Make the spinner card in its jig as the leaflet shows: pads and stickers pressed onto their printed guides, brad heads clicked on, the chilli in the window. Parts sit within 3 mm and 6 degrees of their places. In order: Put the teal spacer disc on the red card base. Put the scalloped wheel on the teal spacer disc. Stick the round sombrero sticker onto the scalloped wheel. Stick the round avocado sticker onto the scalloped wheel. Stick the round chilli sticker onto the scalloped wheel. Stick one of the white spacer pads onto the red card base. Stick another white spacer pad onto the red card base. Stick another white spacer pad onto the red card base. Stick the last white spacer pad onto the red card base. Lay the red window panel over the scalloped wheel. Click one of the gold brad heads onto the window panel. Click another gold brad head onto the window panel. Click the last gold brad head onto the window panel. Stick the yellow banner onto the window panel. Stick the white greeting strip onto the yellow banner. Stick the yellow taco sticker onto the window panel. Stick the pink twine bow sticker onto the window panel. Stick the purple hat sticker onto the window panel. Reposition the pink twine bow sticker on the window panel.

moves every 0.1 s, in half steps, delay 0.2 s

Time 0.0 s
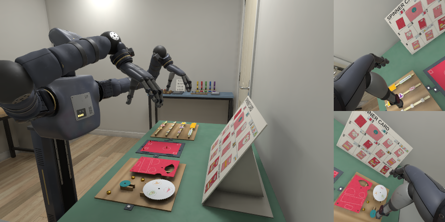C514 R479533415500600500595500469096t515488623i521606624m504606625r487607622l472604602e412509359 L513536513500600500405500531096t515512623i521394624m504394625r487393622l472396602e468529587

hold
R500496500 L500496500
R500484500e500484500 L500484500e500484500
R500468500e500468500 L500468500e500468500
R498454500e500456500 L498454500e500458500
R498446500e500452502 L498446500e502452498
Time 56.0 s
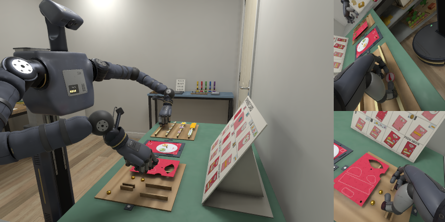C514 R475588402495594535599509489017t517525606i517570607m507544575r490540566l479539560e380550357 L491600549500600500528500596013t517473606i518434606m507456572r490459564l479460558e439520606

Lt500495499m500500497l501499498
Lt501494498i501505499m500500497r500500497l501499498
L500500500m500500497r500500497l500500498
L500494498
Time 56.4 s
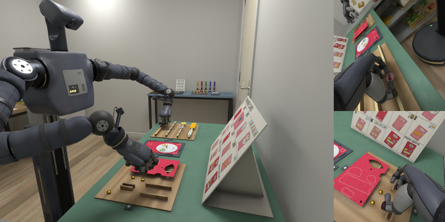C514 R475588402495594535599509489017t517525606i517570607m507544575r490540566l479539560e380550357 L491600549500600500528500596012t517472606i518434607m507456569r490459561l479459555e439520606

L500484498m500500497r500499497l500500498
L501472490t500496499i500504499m500500497l500499498
L503460472t500498499i500502499m500499498
L509462445m500499500r499499501l500500501e519496490
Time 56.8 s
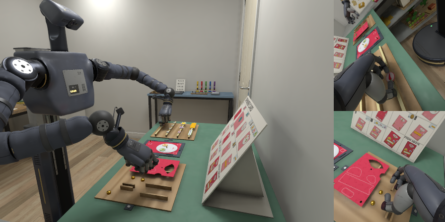C514 R475588402495594535599510489017t517525606i517570607m507544575r490540566l479539560e380550357 L491598549500600500528500596012t518472606i518434607m507456565r490459558l479459553e439519606

L516476412500498500500m500500502
L522490390r500500502
L523498377
L523500373
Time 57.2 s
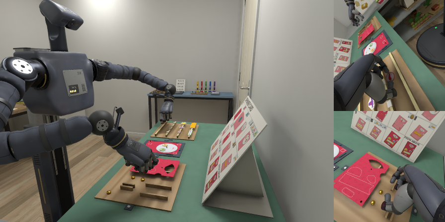C514 R475588402495594535599509489017t517525606i517570607m507544575r490540566l479539560e380550357 L494592535500600500527500596012t518472606i517434607m507456565r490458558l478459553e443519604

L523500373e568526432
L523498373i501504499m500500501e566522426
L523500373500498500500t500497499i501504498m500499500e563520418
L521504376i501505498m500499499r499499499l500500499e558520412
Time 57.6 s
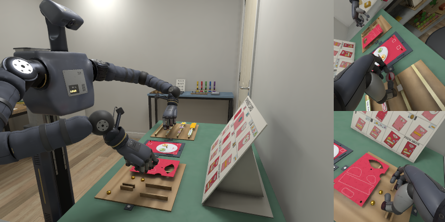C514 R475588402495594535599509489017t517525606i517570607m507544575r490540566l479539560e380550357 L498592511500600500527500596012t518472606i517434607m507456566r490459559l478459553e458526591

L519508382498498498500t500496499m500499498r499499498e550518411
L517516396t500495498i501506497m500500498l500499498
L515528418m500500498r500499498
L509534443t500494498i501507498
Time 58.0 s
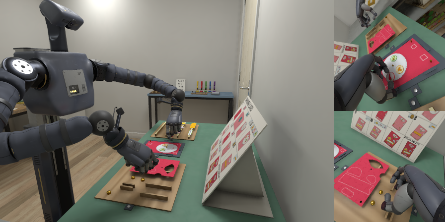C514 R475588402495594535599509489017t517525606i517570607m507544575r490540566l479539560e380550357 L503593482500600500526500597012t517472606i518434607m507455565r490458558l478459552e470530572

L505528465
L503518484t500495498i501506498m500500499
L502508496t500497499i500504498
Li500503498m500500501r500500501l501501501
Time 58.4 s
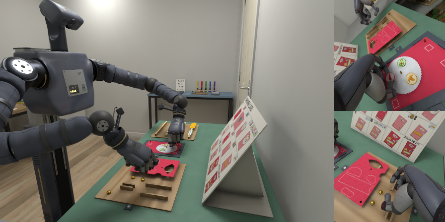C514 R475588402495594535599509489017t517525606i517570607m507544575r490540566l479539560e380550357 L505598471500600500526500597012t517472607i518435608m507455563r490457556l478458551e474535560

Lm500501503r500501502l501501502
hold
L500502500m500501502r500501502
L500508500
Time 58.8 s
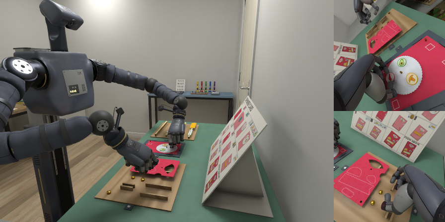C514 R475588402495594535599509489017t517525606i517570607m507544575r490540566l479539560e380550357 L505599470500600500526500597012t517472607i517435607m507455564r490457557l478459552e474536559

L500510500500498500500
L500510500
L500510500
L500508500
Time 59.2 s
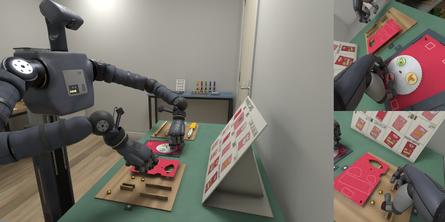C514 R475588402495594535599509489017t517525606i517570607m507544575r490540566l479539560e380550357 L505601470500600500525500597012t517472607i517435607m507456566r490458559l479459553e474536559

L500506500
L500506500
Lt500498499i500502499
L500500500t500499500i500501500
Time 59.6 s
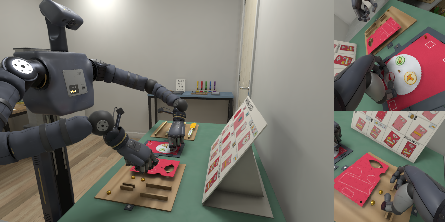C514 R475588402495594535599509489017t517525606i517570607m507544575r490540566l479539560e380550357 L505603470500600500525500597012t517472607i517435607m507456566r490458559l479459553e474537558

Lt500502500i500499500
Li500498500
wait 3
L500496500
L500492500t500496500i500503501m500500508r500501507l500502506
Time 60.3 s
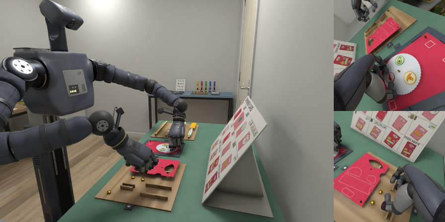C514 R475588402495594535599509489017t517525606i517570607m507544575r490540566l479539560e380550357 L505603470500600500525500597014t517474607i517433607m507456566r490458559l479459553e474537558

L500490500t500495500i500504501
L500492500i500504501r500501506
Li500504500
L500500500t500498500
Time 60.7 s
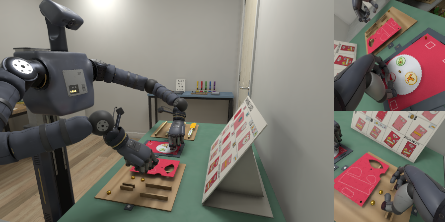C514 R475588402495594535599509489017t517525606i517570607m507544575r490540566l479539560e380550357 L505601470500600500525500597009t517471607i517436608m507457573r490460565l478461558e474537558

L500504500
L500508500t500501499i500502499
L500512500t501498498i501504498m500500499r500500498l501499499
L500514500t500501500i500501500m499500501r500500499l501500500
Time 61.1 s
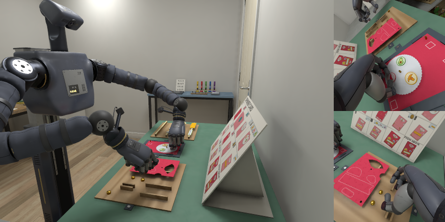C514 R475588402495594535599509489017t517525606i517570607m507544575r490540566l479539560e380550357 L505602470500600500525500597006t517468607i518438608m507456574r490460566l478461559e474537558

L498512502t500498499i500502499m500500499
Lt500496499i500503499m500500497r500500497l500500498
Lt501496499
L500510502i500501500m500500497l501500497
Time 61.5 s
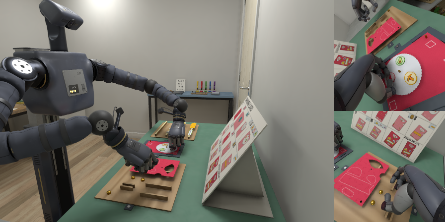C514 R475587402495594535599509489017t517525606i517570607m507544575r490540566l479539560e380550357 L505603470500600499525501597003t517467605i518441606m506457574r490460565l479461559e474538558

Lt501500501i500499502m500500497r500500497l501499498
Lt500502502i499497503m500500497l500499498
L500502502r500499498
L500492502
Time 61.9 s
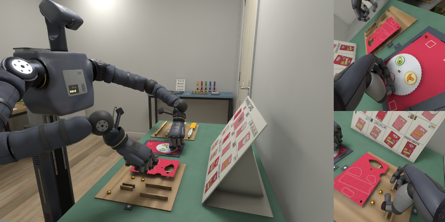C514 R475588402495594535599509489017t517525606i517570607m507544575r490540566l479539560e380550357 L505603470500600499525501597000t518463604i519444605m507456569r490460562l479461556e474538558

L500484502i499497502m500500502r500499501l500500501e504486504
L500476502t500501501r500500502e505482506
L497464510i500498500m500500503l500500502e503478514
L496452522t500502500i500498500r500500502
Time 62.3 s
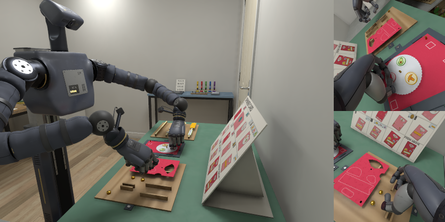C514 R475588402495594535599510489017t517525606i517570607m507544575r490540566l479539560e380550357 L505601470500600500525500597002t518465605i518441607m507457568r490459561l478460555e474537558

L493458553t500503500i500497500m500501503r500501503l500500502
L490472585498500502500m500500504r500501503
L486488610r500500502l500500502
L485496620498500500500r500500502
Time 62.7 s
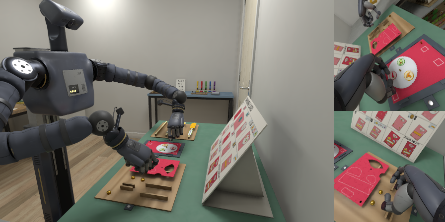C514 R475588402495594535599509489017t517525606i517570607m507544575r490540566l479539560e380550357 L505593476501600500525500597004t518467606i518438607m507457571r490459563l478460557e473532565

L485502618498500500500e447480585
L486504612498500502500l501501501
L489508595498500502500
L489514577
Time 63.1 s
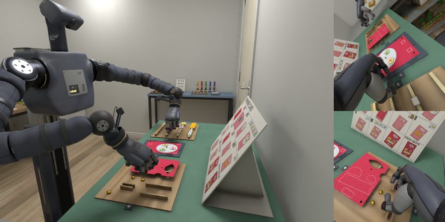C514 R475588402495594535599509489017t517525606i517570607m507544575r490540566l479539560e380550357 L501592503500600498525502597006t518468606i518437608m507457574r490460566l478460559e463529584

L493516555
L497512534
L499506516
hold
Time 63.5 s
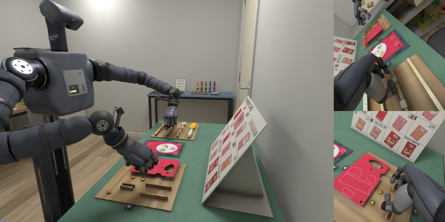C514 R475588402495594535599509489017t517525606i517570607m507544575r490540566l479539560e380550356 L499594518499600497525503597006t518468606i518437608m507457574r490460566l479461559e454527594

L500500500500500500500
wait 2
L500504498
L499510494
L499516492
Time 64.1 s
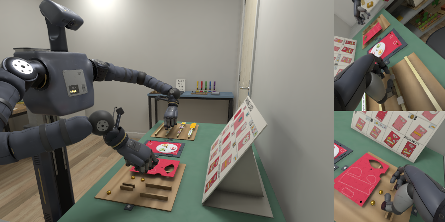C514 R475588402495594535599509489017t517525606i517570607m507544575r490540566l479539560e380550356 L499595519499600497525503597006t518468606i518437608m507457574r490460566l479461559e453526595

L501516492
L501514494
L500512496t500499500i500501500
L498508498
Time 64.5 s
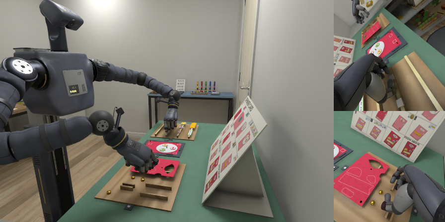C514 R475588402495594535599509489017t517525606i517570607m507544575r490540566l479539560e380550356 L499597518499600497525503597006t518468606i518437608m507457574r490460566l479461559e454528594

L500506500t500497499i500503499m500500498r500499498l500500499
Lt500496500i500504500m499500500r499500500l500501500
Lt500499500i500501500l500501500
Lt500498499i500502499m500500499r500500498l500500499
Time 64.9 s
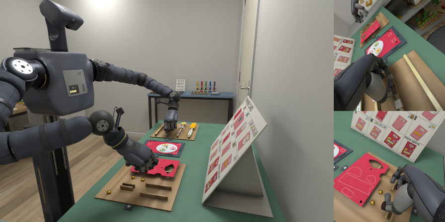C514 R475588402495594535599509489017t517525606i517570607m507544575r490540566l479539560e380550356 L499600517499600497525503597004t518467606i518439607m507457573r490460565l479461559e455529593

Lm500500497l501500497
Lt500497499i500503499r500500497
Lt500497499m500500497r500500497l501500497
Lt501496499i501504499m500500497r500500497
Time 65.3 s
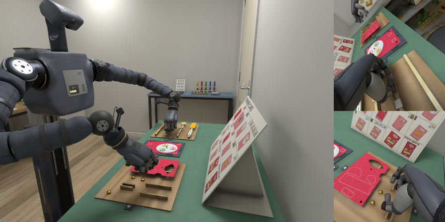C514 R475588402495594535599509489017t517525606i517570607m507544575r490540566l479539560e380550356 L499600517499600497525503597002t518466605i518440607m506457572r490460564l479461558e455529593

Lt501495498i501505498m500500497r500500497l500500498
Lm500500497r500500497l500499498
Lt500495498m500500497l500499498
L498498500m500500497r500499497l500499498
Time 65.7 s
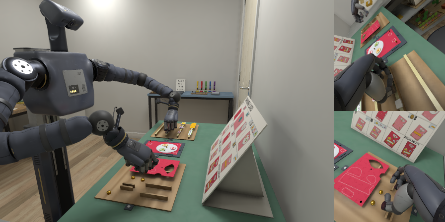C514 R475588402495594535599509489017t517525606i517570607m507544575r490540566l479539560e380550356 L499599517499600497525503597002t518466606i518441607m506457568r490460560l479461555e455529593

L498490500m500500497l500499498
L500480500
L495472492500488500500
L484466481500470500500m500499499r499499499l500499499
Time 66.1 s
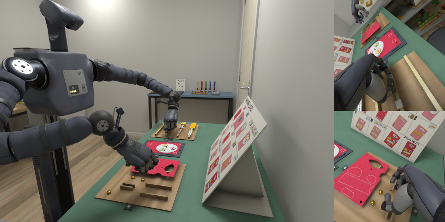C514 R475588402495594535599509489017t517525606i517570607m507544575r490540566l479539560e380550356 L499598517499600497525503597002t518466606i518441607m506457564r490459557l479460552e455528593

L475472470500454500500
L471484464502444500500e480478522
L468492461502440500500r500498499e487478515
L468496461500442500500e491490509
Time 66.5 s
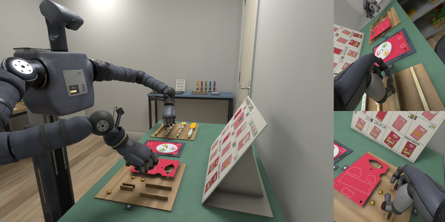C514 R475588402495594535599509489017t517525606i517570607m507544575r490540566l479539560e380550356 L496592513500600497500503600002t518466606i518441607m506456563r490459557l478459551e451525597

L468498461500444500500e494514501
L471500463500444502500e495536494
L470502461500440502500e501554484
L468504459502436500500e503574472
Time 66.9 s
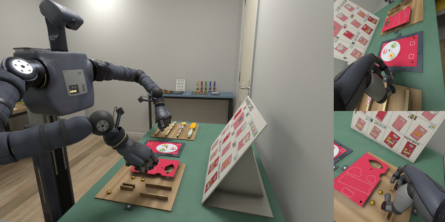C514 R475588402495594535599509489017t517525606i517570607m507544575r490540566l479539560e380550357 L490592505501600499464501593002t518466606i518441607m506456563r490457556l478458551e449524599

L468508455502432500500e510592453
L468516453500426500500e518598432
L468522457500430500500
L472526462502442500500
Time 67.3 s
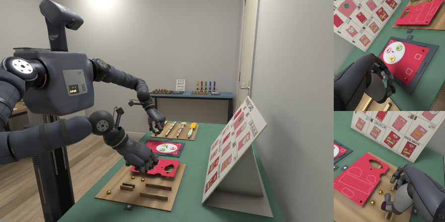C514 R475588402495594535599509489017t517525606i517570607m507544575r490540566l479539560e380550357 L482593495500600500422500563002t518466606i518441607m506456563r490457556l478458551e450539593

L480526474502458500500
L486522483502474500500
L493514491502486500500
hold
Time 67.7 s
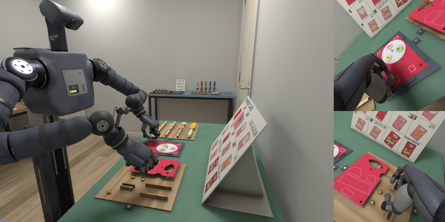C514 R475588402495594535599509489017t517525606i517570607m507544575r490540566l479539560e380550357 L476598488500600499404500529002t518466606i518441607m506456563r490457556l478458551e453556578

L500502500
L500500500500500500500
hold
L500504500
L498508502
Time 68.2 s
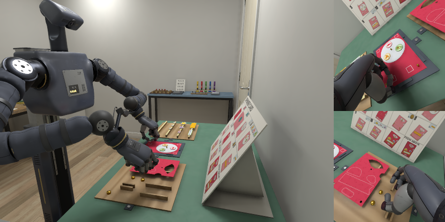C514 R475588402495594535599509489017t517525606i517570607m507544575r490540566l479539560e380550357 L476599487500600500403500525002t518466606i518441607m506456563r490457556l478458551e452559575

L498512502
L500512500
L500510500500498500500
L498508500
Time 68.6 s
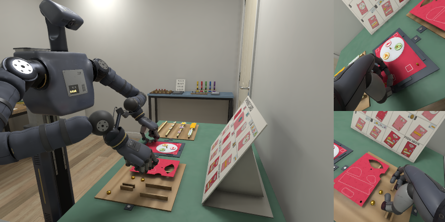C514 R475588402495594535599509489017t517525606i517570607m507544575r490540566l479539560e380550357 L476601488500600500403500525002t518466606i518441607m506456563r490457556l478458551e452559575

L498506500
L500506500
L500506500
L500508500t501494497m500499500
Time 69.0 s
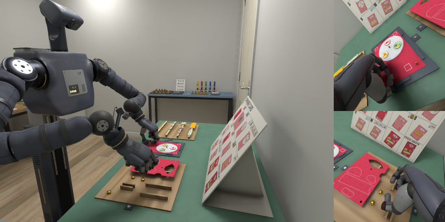C514 R475588402495594535599509489017t517525606i517570607m507544575r490540566l479539560e380550357 L476603488500600500403500524002t518466606i518441607m506456563r490457556l478458551e451560575

L500506500t500497499i500502499
L502500500t500500501i500500501m500501500
Lt500501500i500499500m500501500
L502500500
hold
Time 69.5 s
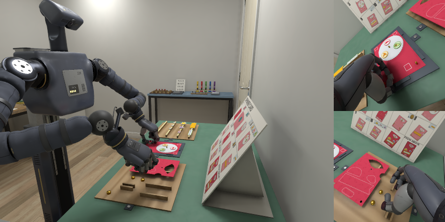C514 R475588402495594535599509489017t517525606i517570607m507544575r490540566l479539560e380550357 L476603488500600500403500524003t517466606i518440607m506455563r490457556l478458551e451560575

hold
L500498500t500501500i500499500
L500488500t500502500i500498500
L502474502500502500500m500500502r500501502l500501501
L507458511500512500500t500501501m500500506r500502504l500501504
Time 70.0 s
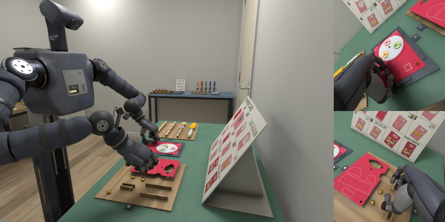C514 R475588402495594535599509489017t517525606i517570607m507544575r490540566l479539560e380550357 L476603488500600500403500524004t517467606i518439607m506456563r490457556l478458551e451560575

L514448525500524500500t500501501r500503505l500501503e510444545
L527458550500546500500m500500506r500501506l501501505
L539476571500566500500m500500506
L541488575498570500500r500500504l500500503
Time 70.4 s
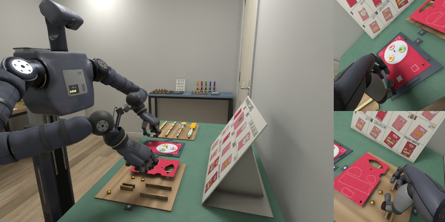C514 R475588402495594535599509489017t517525606i517570607m507544575r490540566l479539560e380550357 L478594491500600500407500537007t517469606i518438607m506456568r490460560l478460554e453554579

L539494571498566500500m500500503l500500502
L536498565498562498500r500500502l500500502
L535500559496556498500
L533500553496550500500r500500501
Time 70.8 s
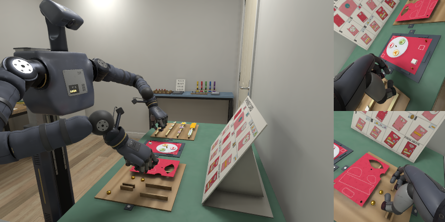C514 R475588402495594535599509489017t517525606i517570607m507544575r490540566l479539560e380550357 L486592506500600500436500577007t517469607i518438607m506456574r490460565l478460558e446532599

L531500553498550500500l501501501
L531502553500552500500
L531502555498554500500
L531504555498556500500
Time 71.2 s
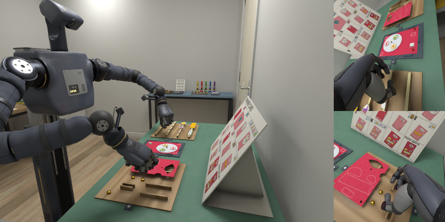C514 R475588402495594535599509489017t517525606i517570607m507544575r490540566l479539560e380550357 L493592518501600498469502595007t517469607i518438607m506456574r490460566l479461559e442524604

L529508554498556500500e521514484
L528512548498552500500e526514480
L521512536498538500500
L514510523500524500500
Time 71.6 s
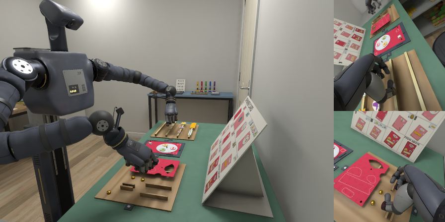C514 R475588402495594535599509489017t517525606i517570607m507544575r490540566l479539560e380550357 L500593530499600497508503600007t517469607i518438607m506456574r490460566l479461560e444525602

L505506512502514500500
L503502506
hold
L500500500
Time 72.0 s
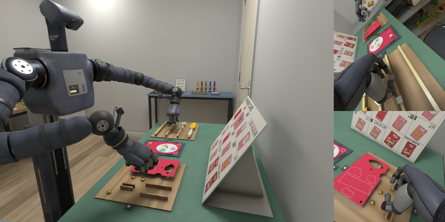C514 R475588402495594535599509489017t517525606i517570607m507544575r490540566l479539560e380550356 L503595534499600496524504597007t517469607i518438607m506456574r490460566l479461560e448528599

L500500498
L500506496
L499512492
L501514488500502500500
L501514488
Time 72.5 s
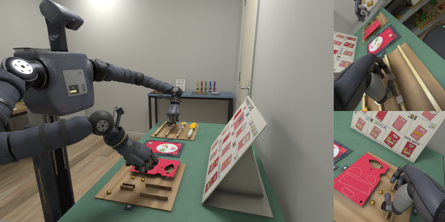C514 R475588402495594535599509489017t517525606i517570607m507544575r490540566l479539560e380550356 L503595534499600497524503597007t517469607i518438607m506456574r490460566l479461560e448528598

L499514492
L500512496t500496500i500503501
L500508498t501498499i500501500
L500506500t501496498i500503499m500500498r500500498l500499498
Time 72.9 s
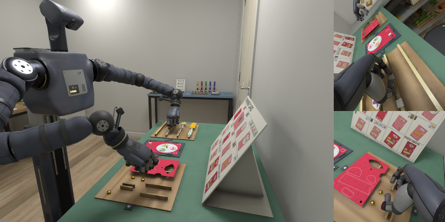C514 R475588402495594535599509489017t517525606i517570607m507544575r490540566l479539560e380550356 L503598532499600497525503597007t517469607i518438607m506456574r490460566l479461560e450530597

Lt500498500i500501500m500500501r499500500l500499500
Lt500499500i500502500m500501500r500500499
Lt500498499i500504499m500500498r500500498l500500498
Lt500497498m500500497
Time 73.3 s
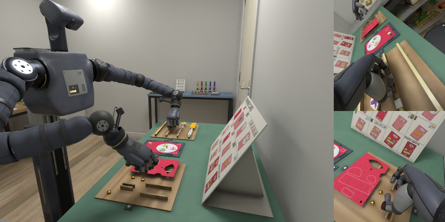C514 R475588402495594535599509489017t517525606i517570607m507544575r490540566l479539560e380550356 L503600532499600497525503597003t518466606i518440607m506456573r490460565l479460558e450531596

Lm500500497r500500497
Lt501495498i501504498m500500497r500500497l501499498
Li501505498m500500497l501499498
Lm500500497r500500497l501499498
Lt500495498m500500497l500500498
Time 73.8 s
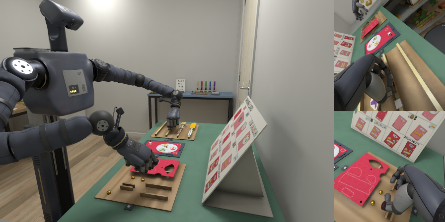C514 R475588402495594535599509489017t517525606i517570607m507544575r490540566l479539560e380550356 L503600532499600497525503597002t518466606i518441607m506457570r490460562l479460556e450531596

L500498500m500500497r500499497l500500498
L500496500
L500488500m500500497r500499498l500499498
L498478496500498500500
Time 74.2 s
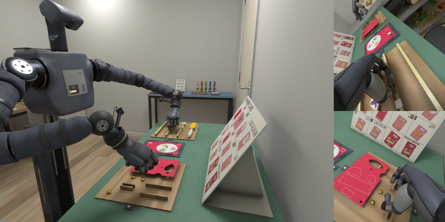C514 R475588402495594535599509489017t517525606i517570607m507544575r490540566l479539560e380550356 L503599532499600497525503597002t518466606i518441608m506457566r490460559l479459554e450531596

L488466481500486500500
L478462462500470498500m500498499r500499499l500499499
L469474445502456498500
L462490431502446500500
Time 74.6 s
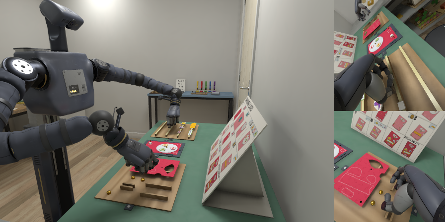C514 R475588402495594535599510489017t517525606i517570607m507544575r490540566l479539560e380550356 L502595530499600497521503598002t518466606i518441608m506457563r490459557l478459552e449529598

L461496427500442502500r499499499
L464498431500444500500
L464500435500448500500
L464500435500450500500
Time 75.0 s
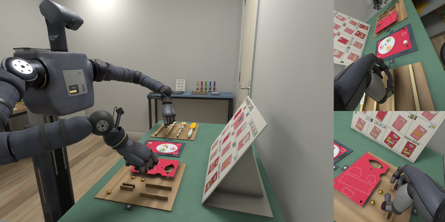C514 R475588402495594535599509489017t517525606i517570607m507544575r490540566l479539560e380550356 L495592517500600498484502599003t518466606i518441608m506455563r490458556l478458551e445526601

L464500433500448502500e514554473
L463498427500442500500e514588457
L461500425500438500500e516608434
L458506417502430500500e527618403
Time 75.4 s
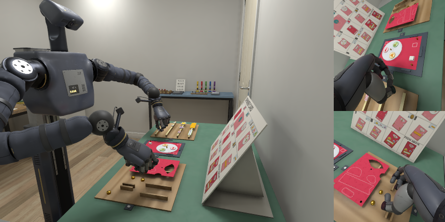C514 R475588402495594535599509489017t517525606i517570607m507544575r490540566l479539560e380550357 L487592503500600499449501586003t518466606i518441608m506455563r490457556l478458551e447531598

L456512410502426500500
L460522417502434500500
L468532435502448500500
L476532458502466500500
